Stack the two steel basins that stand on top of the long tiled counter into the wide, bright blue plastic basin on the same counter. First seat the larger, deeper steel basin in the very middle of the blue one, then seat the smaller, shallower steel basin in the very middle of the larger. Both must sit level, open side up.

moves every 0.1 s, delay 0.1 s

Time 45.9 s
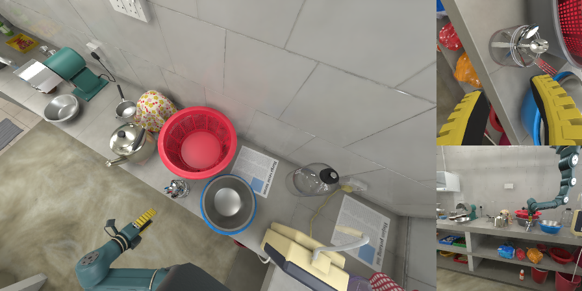C569 R419682233535577554542436564050e474629190

B499567499
B499568499
B499570500
B498572500
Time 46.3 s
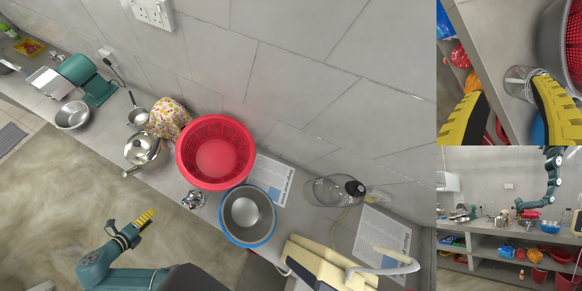C569 R423687239536577553543436563050e478634195

B498573500
B499574500
B499576500
B498577500
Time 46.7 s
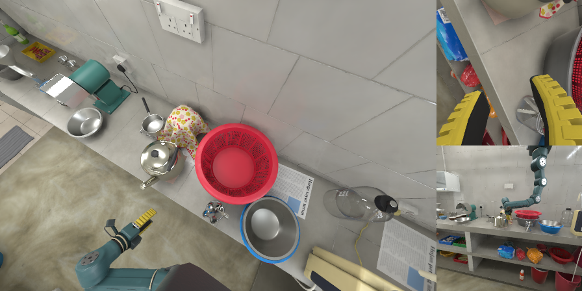C568 R422682237536577554542436564050e478629194

B498577500
B499577500
B499577500
B499578500
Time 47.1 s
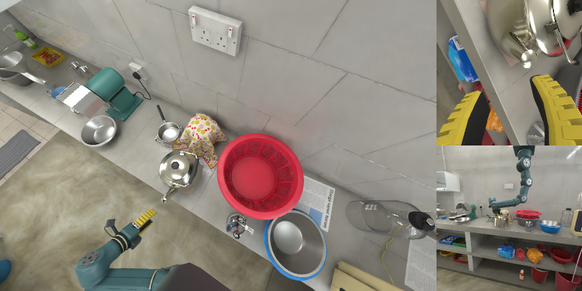C569 R420682236536577554543436564050e476630192

B498578500
B498577500
B499576500
B499576500
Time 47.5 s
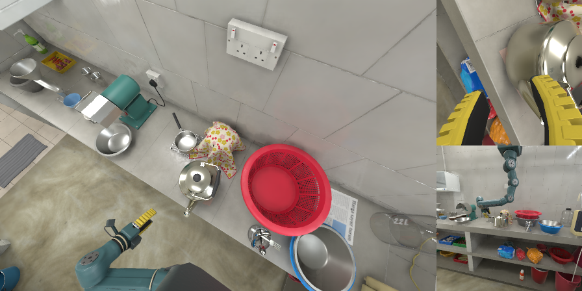C569 R421681236536577553543436563050e476628192

B498575500
B499573500
B499572499
B498571499
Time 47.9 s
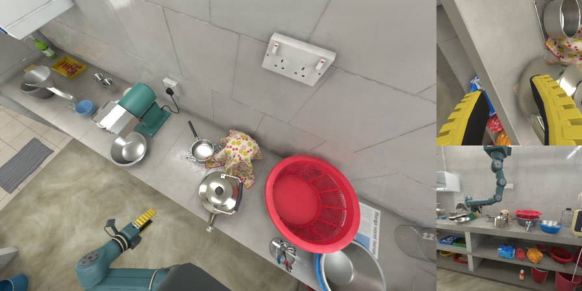C569 R423683236536577554543436563050e478630192

B498569500
B499567500
B499564500
B499562500
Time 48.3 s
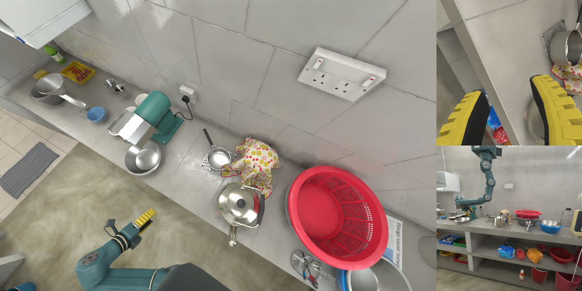C569 R422684236536577554543436564050e477631193

B499560500
B499558500
B499555500
B499552500
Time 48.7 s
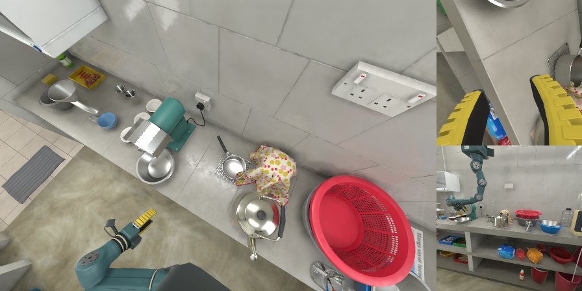C569 R421683236536577553543436563050e476630192

B499548500
B499545500
B499542500
B499539500
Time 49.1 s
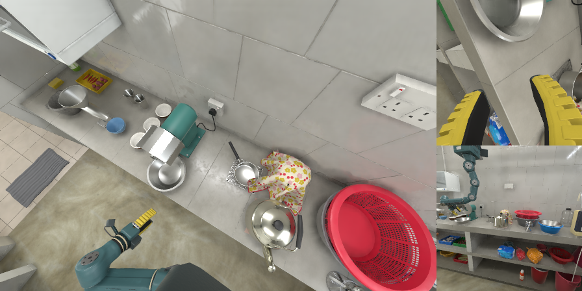C569 R426685234535577554542436564050e480632191

B499535500
B499532500
B500528500
B500525500
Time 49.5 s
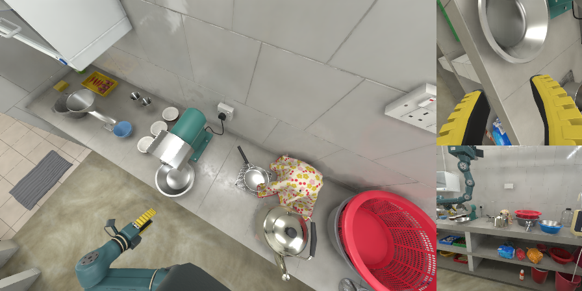C569 R423682235536577553543436564050e476629193

B499521500
B499517500
B500512500
B500508500
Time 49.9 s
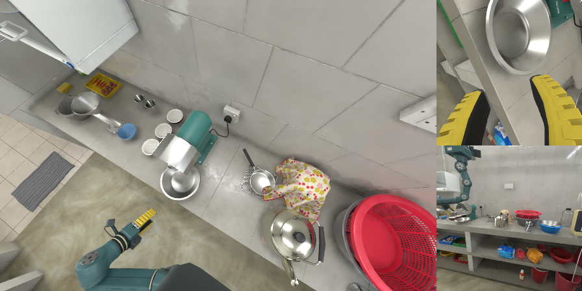C569 R421682235536577553543436563050e474629192

B500505500
hold
hold
hold
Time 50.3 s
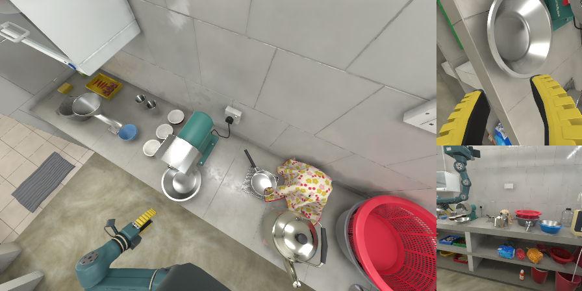C569 R425683235536577553543436563050e477630193

R500508506501500499500
R499519513502500498500
R499533521503500498500
R498542525504500498500
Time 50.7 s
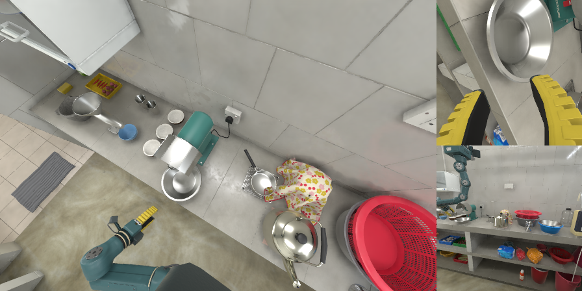C569 R425689239537575555542434562050e475631193

R499538522504500498500
R499527516503499499500
R500515508
hold
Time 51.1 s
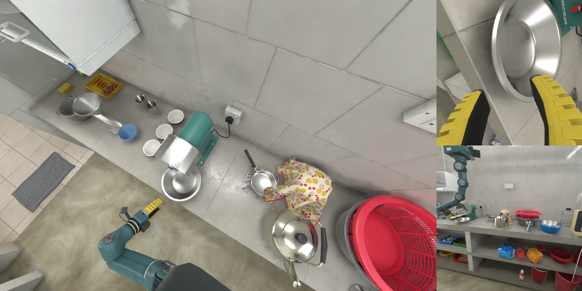C569 R425703248540571558540429559050e466631194

R499500500500500500500
R500500500
hold
hold
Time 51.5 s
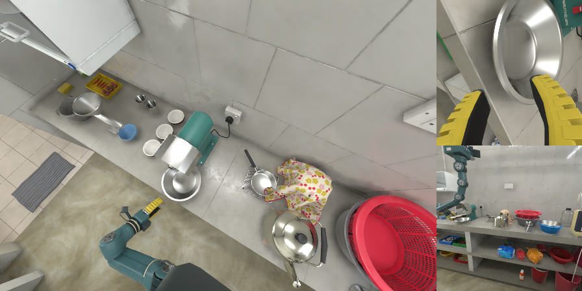C569 R424703248540571558540429559050e465631195

hold
hold
R502505503
R505512507
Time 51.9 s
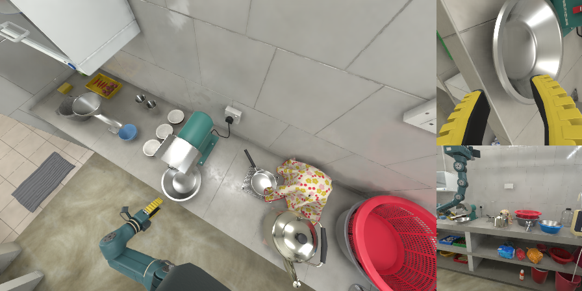C569 R425704248540571558540429559050e466631195

R509521512
R511528516
R513530518
R512528518
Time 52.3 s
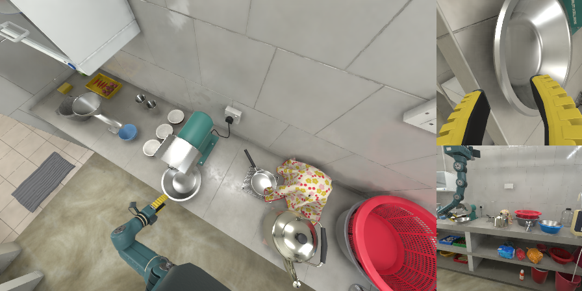C569 R429713254540570558539429558050e463631196

R511524516
R509518513
R506512509
R504508506
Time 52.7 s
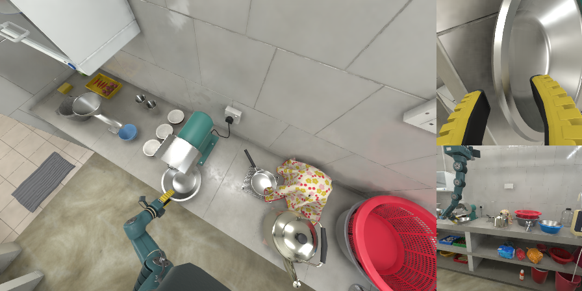C569 R433722260540570558539429558050e456630200

R502504503
hold
hold
hold
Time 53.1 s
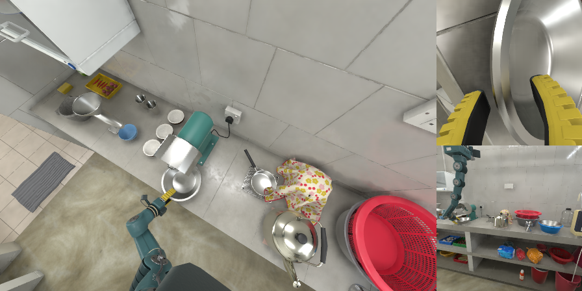C569 R434724261540571558540429559050e454630201

hold
hold
hold
hold
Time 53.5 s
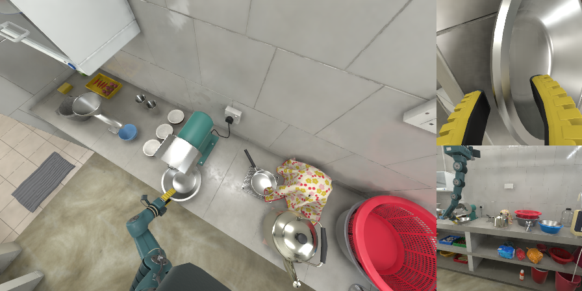C569 R434724261540571558540429559050e455630201

hold
hold
hold
hold
